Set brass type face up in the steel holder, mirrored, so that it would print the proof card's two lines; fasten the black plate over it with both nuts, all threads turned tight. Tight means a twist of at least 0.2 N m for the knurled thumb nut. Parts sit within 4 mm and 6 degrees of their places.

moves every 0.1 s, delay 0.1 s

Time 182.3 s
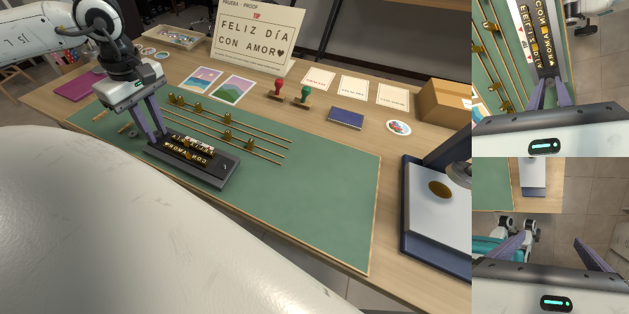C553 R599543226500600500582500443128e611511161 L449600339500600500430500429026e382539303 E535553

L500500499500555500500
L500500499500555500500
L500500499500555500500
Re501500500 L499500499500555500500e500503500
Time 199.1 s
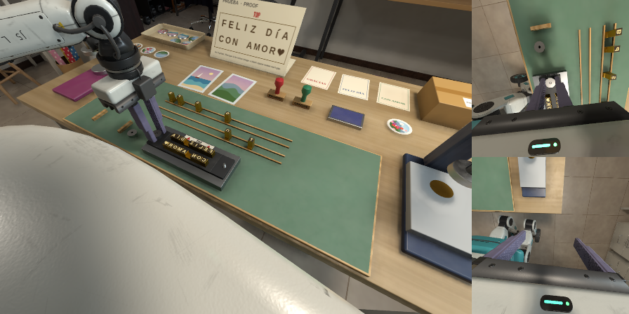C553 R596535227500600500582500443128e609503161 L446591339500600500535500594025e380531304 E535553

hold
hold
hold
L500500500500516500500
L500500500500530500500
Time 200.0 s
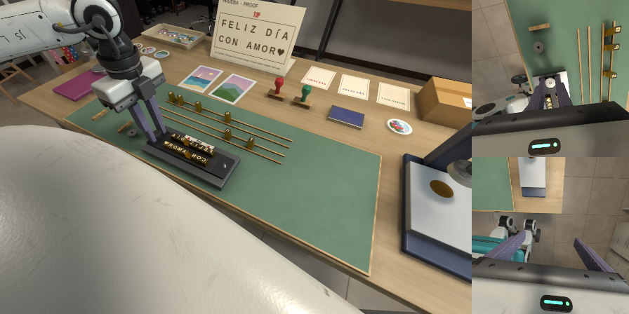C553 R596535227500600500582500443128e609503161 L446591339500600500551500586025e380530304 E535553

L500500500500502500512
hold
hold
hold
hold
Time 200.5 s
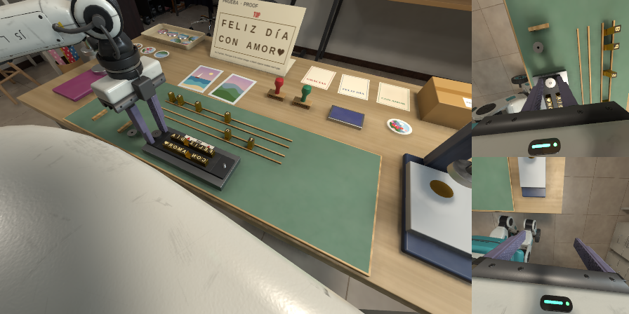C553 R596535227500600500582500443128e609503161 L446592339500600500552500586037e380530304 E535553

hold
L500495500
L500487500
L496484502500490500508
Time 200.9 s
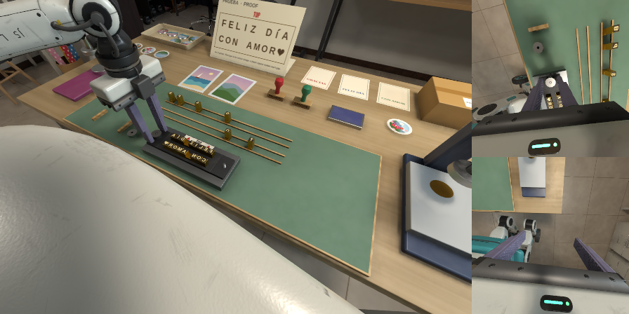C553 R596535227500600500582500443128e609503161 L446590339500600500552500585037e380530304 E535553

L487486505500473500500
L481491507500461500500
L480496507500457500500e493501489
L481499507500456500500
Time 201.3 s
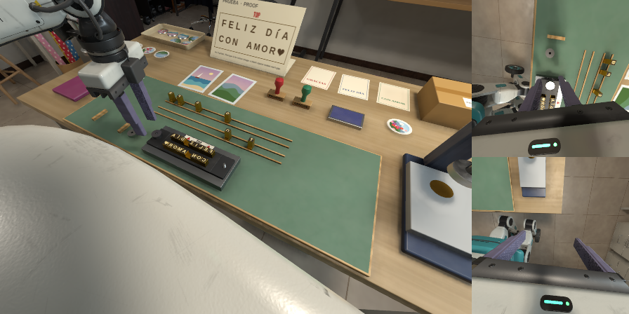C553 R596535227500600500582500443128e609503161 L439585342501600500503500600045e378530300 E535553

L482500507500455500500
L482501507499455501500
L482501507500456501500
L481503507500457500500
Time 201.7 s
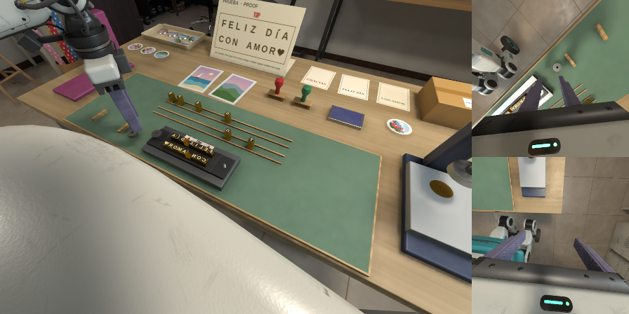C553 R596535227500600500582500443128e609503161 L431585345500600500440500580045e376529296 E535553

L481506507500459500500
L485510506500470500500e497501493
L493513502501486500500
L499511501
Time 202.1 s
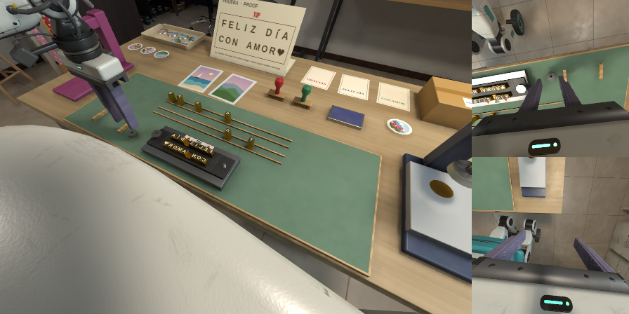C553 R596535227500600500582500443128e609503161 L425588347501600500412501547045e374528293 E535553

L500508500500500501500
L500505500
hold
hold
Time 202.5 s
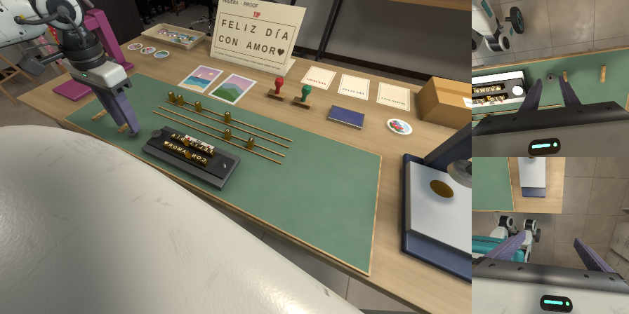C553 R596535226500600500582500443128e609503161 L425591347500600500411500546045e374528292 E535553

L500500500
hold
L500505500
L499513499
L499517499
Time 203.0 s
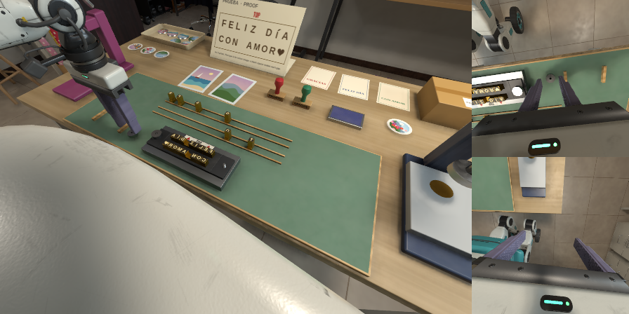C553 R596535227500600500582500443128e609503161 L425593347500600500411500546045e374528292 E535553

L499516499
L500511499500500500460
L500505499500500500460
L500501500500500500460
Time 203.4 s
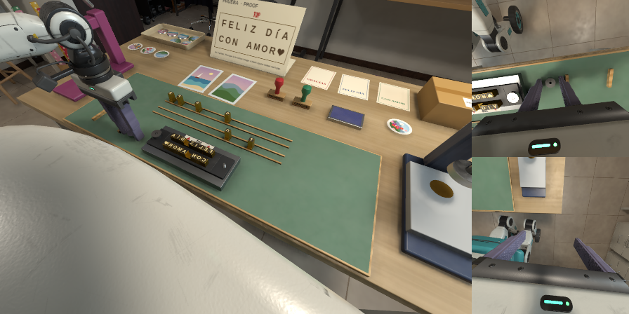C553 R596535227500600500582500443128e609503161 L425599346500600500411500546043e374528291 E535553

L500500500500500500460
L500500500500500499474
hold
L500495500
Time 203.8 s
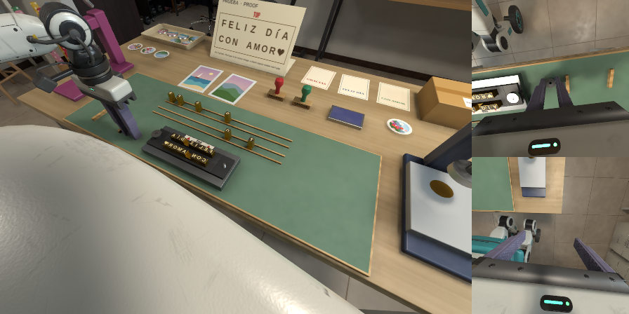C553 R596535227500600500582500443128e609503161 L425599346500600500411500546025e374528291 E535553

L500488500
L500480500
L500473500
L505471498500497501500
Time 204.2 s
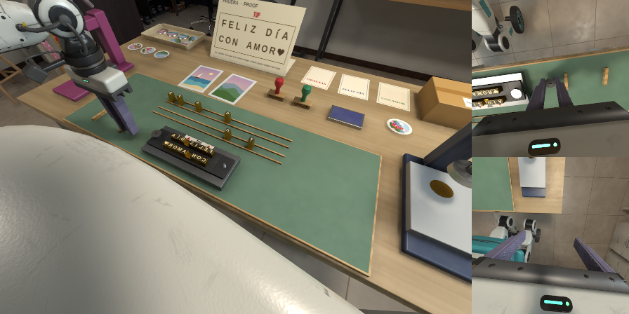C553 R596535227500600500582500443128e609503161 L425591346501600500411500546025e374528291 E535553

L515474493500493501500
L526481488500487500500
L536489483499481500500
L542495480499477500500
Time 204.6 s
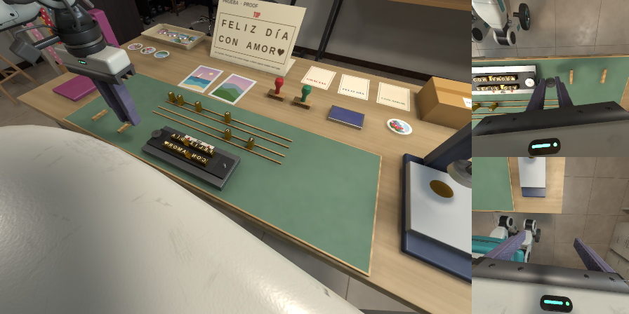C553 R596535226500600500582500443128e609503161 L435582342500600500404500529025e376529297 E535553

L544499479500474500500
L544500479500471500500
L544500479500469499500
L544500478499469499500
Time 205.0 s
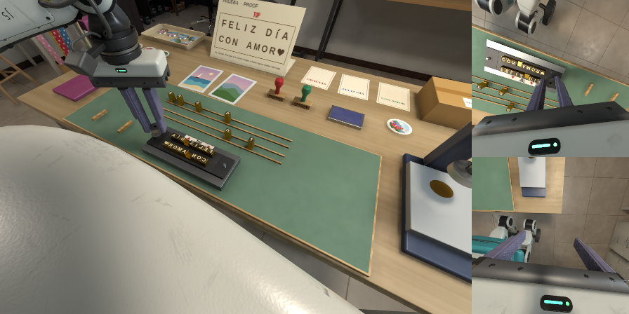C553 R596535227500600500582500443128e609503161 L452582334499600501400499493025e382531307 E535553

L544500478499469499500e533506537
Re500499499 L545500479500470500500e539504536
L544500479500471500500
L543501480500474499500
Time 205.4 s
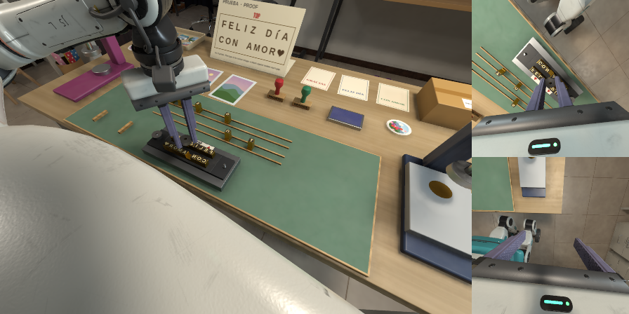C553 R596536227500600500582500443128e609503161 L474582323499600501416500445025e403534328 E535553

L542502480499478499500
L536506483499482499500
L526510487500487499500
L516512492500492499500
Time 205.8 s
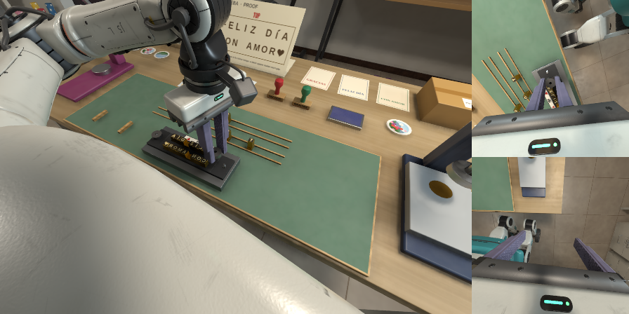C553 R596535227500600500582500443128e608503161 L490585316500600500434500425025e420537336 E535553

L507511497e506501501
L501507500
hold
L499501500
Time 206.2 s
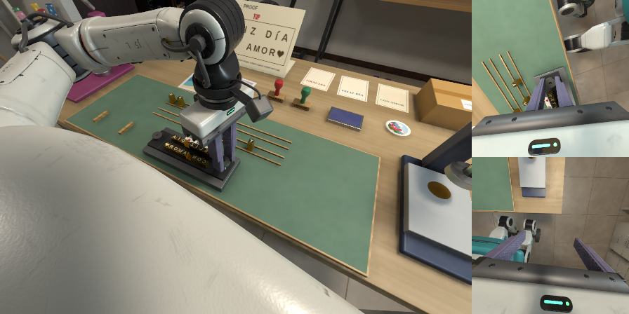C553 R599544226500600500582500443128e611511161 L494596315500600500436500423025e424545336 E535553

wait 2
L500501500
L501503500
L501504500
L500505500
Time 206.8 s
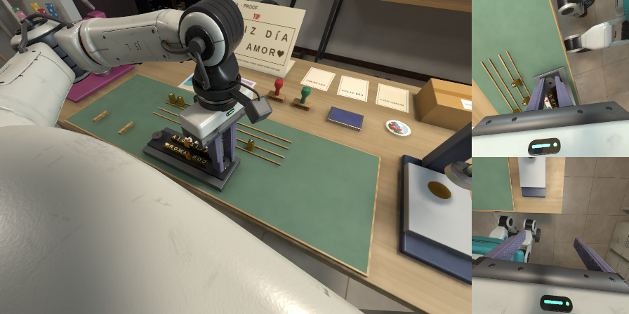C553 R599543226500600500582500443128e611511161 L494597315500600500436500423025e424546336 E535553

L500506500
L500506500500503500500
L500503500500522500500
L500501500500543500500
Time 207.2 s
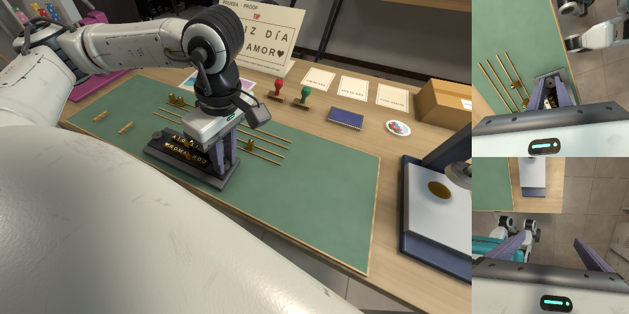C553 R599543226500600500582500443128e611511161 L494600315500600500432500427025e423547336 E535553

L500500500500552500500
L500500500500554500500
L500500500500554500500
L500500500500554500500e500498500
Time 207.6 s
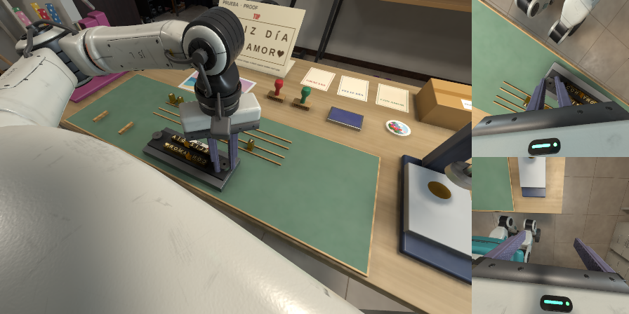C553 R599543226500600500582500443128e611511161 L494600315500600500401500486024e423548336 E535553

L500500500500554500500
L500500500500554500500
L501500500500554500500
L501500500500554500500
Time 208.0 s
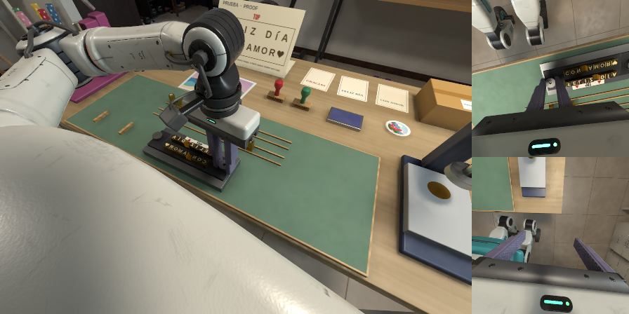C553 R599544226500600500582500443128e611511161 L494600315500600500422500562024e424548336 E535553

L501500500500554500500
L501500500500554500500
L501500500500554500500
L501500500500554500500e500498500
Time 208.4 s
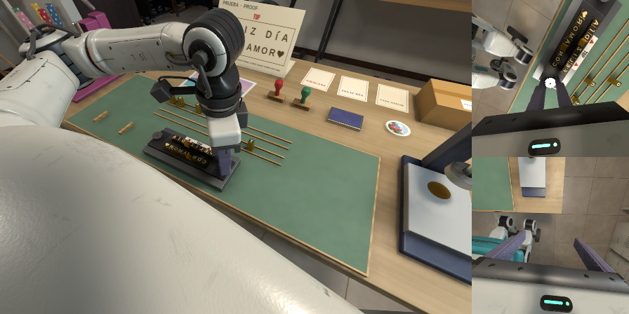C553 R599544226500600500582500443128e611511160 L494600315500600500502500600024e424549336 E535553

L501500500500554500500
L501500500500554500500
L501500499499554500500
L501500499499554500500
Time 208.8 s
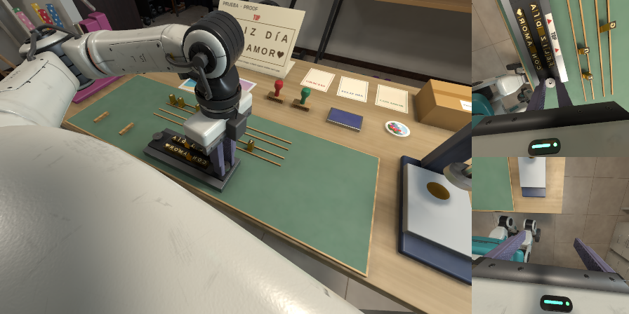C553 R599544226500600500582500443128e611511160 L494600315500600500567500574024e424549336 E535553

L501500499500554500500
L500500499500554500500
L500500499499554500500
L500500499499554500500e501498500
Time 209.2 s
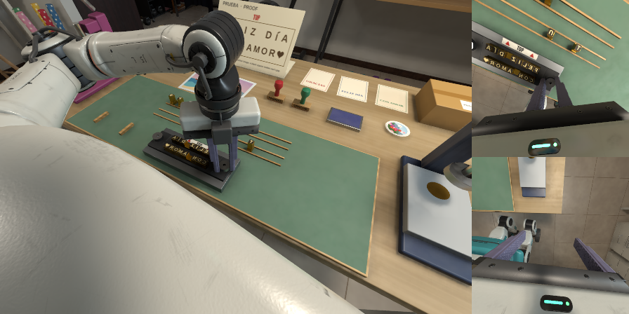C553 R599544226500600500582500443128e611511160 L494600315500600500600500492024e424550336 E535553

L500500499500554500500
L500500499500554500500
L500500499500554500500
L500500499500554500500
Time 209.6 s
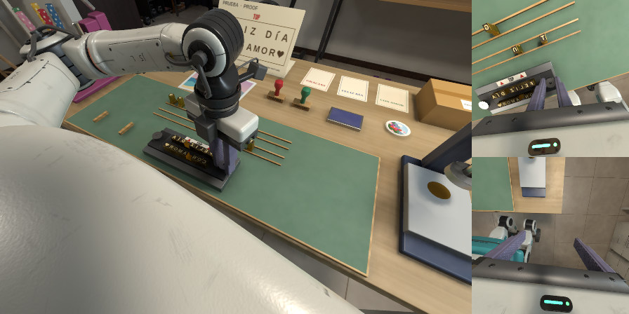C553 R599544226500600500582500443128e611511160 L494600315500600500570500429024e424549336 E535553

L500500500500554500500
L500500500500550500500
L500500500500531500500
L500500500500511500500
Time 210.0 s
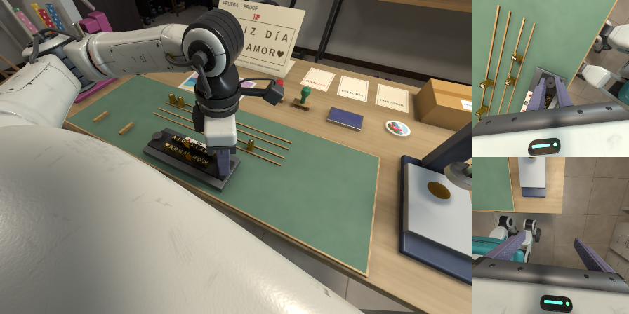C553 R599544226500600500582500443128e611511160 L494600315500600500493500400024e424550336 E535553

hold
hold
L500500500500500500510
hold
hold
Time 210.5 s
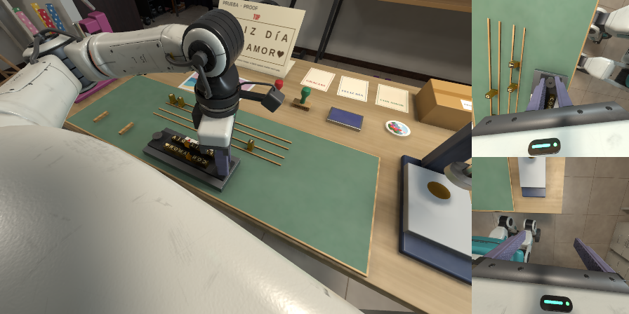C553 R599544226500600500582500443128e611511160 L494600315500600500488500401024e424550336 E535553

hold
L500500500500496500500
L500500500500477500500e501496500
L500500500500457500500
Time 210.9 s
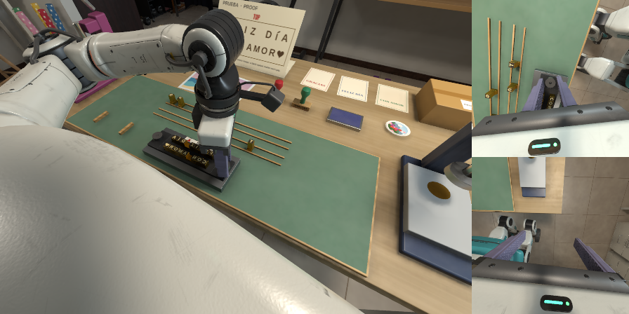C553 R599544226500600500582500443128e611511160 L494600315500600500491500400034e424550336 E535553

L500500500500447500500
L500500500500445500500
L500500500500445500500
L500500500500446500500
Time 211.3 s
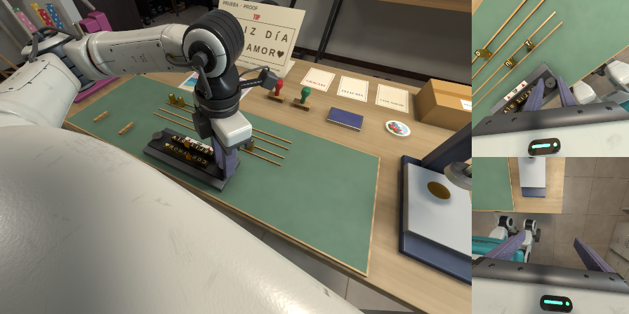C553 R599544226500600500582500443128e611511160 L494600315500600500568500426034e424550336 E535553

L500500500500446500500e500498500
L500500500500445500500
L500500500500445500500
L500501500500445500500
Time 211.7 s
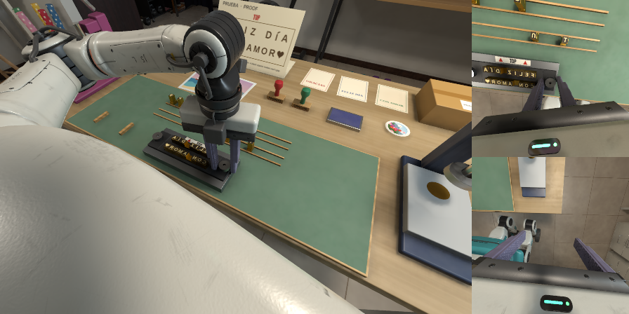C553 R599544226500600500582500443128e611511160 L494600315500600500600500500034e424550336 E535553

L500500500500445499500e497497500
L500500500500445499500
L500500500500445500500
L500500500500445500500
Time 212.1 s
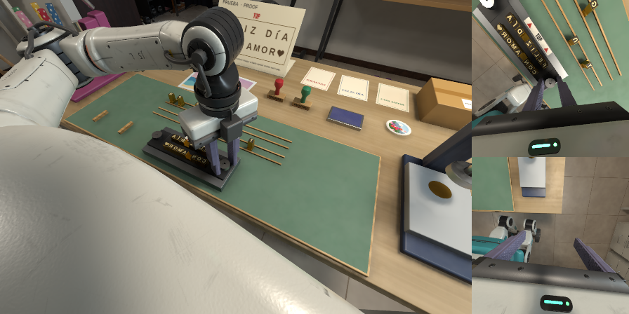C553 R599543226500600500582500443128e611510161 L494599315500600500568500574034e424548336 E535553

L500500500500446500500
L500500500500446500500
L500500500500445500500e499497500
L500500500500445500500
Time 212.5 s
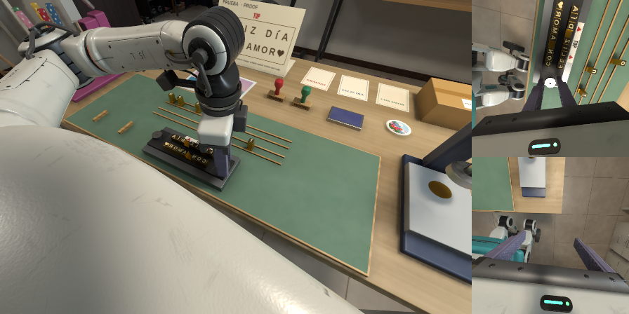C553 R599543226500600500582500443128e611510161 L494599315500600500502500600034e424548336 E535553

L500500500500445500500
L500501500500445500500
L500500500500445500500
L500500500500445500500
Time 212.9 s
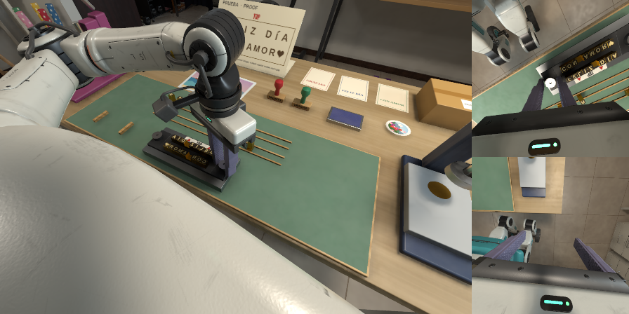C553 R599544226500600500582500443128e611511161 L494600315500600500427500569034e424548336 E535553

L500500500501446500500e498497501
L500500500501446500500
L500500500500445500500
L500500500500445500500
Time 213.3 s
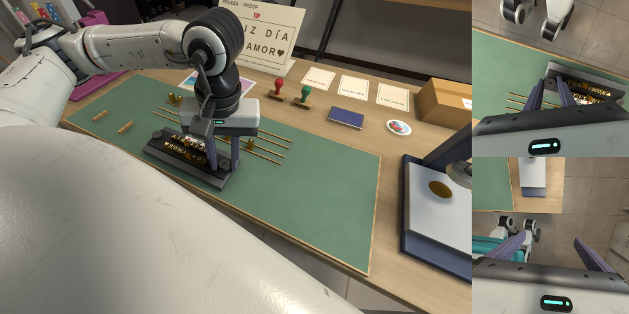C553 R596536226500600500582500443128e609503161 L492592315500600501401500483034e421540337 E535553

L500500500500445500500
L500500500500449500500
L500500500500468500500
hold
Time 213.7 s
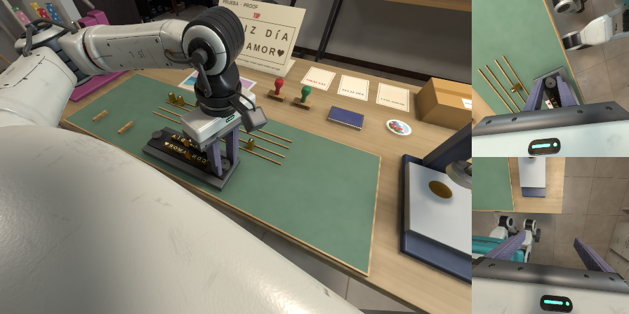C553 R596536227500600500582500443128e609503161 L491592315500600500441500419034e421540337 E535553

hold
L500500500500500500466
hold
hold
hold
